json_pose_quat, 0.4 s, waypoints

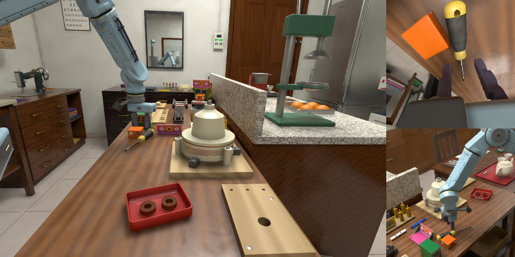R 570 200 74, -1 0 -100, 65 -76 0, 38. Base. Camera 323 -576 312, 53 79 -31, 84 -55 2
{"arm": {"position": [0.570, 0.200, 0.074], "rotation": [0.000, -0.938, -0.346, 0.006], "gripper": 0.038}, "base": [0.000, 0.000, 0.000]}

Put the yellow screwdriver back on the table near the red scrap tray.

{"arm": {"position": [0.571, 0.199, 0.065]}}
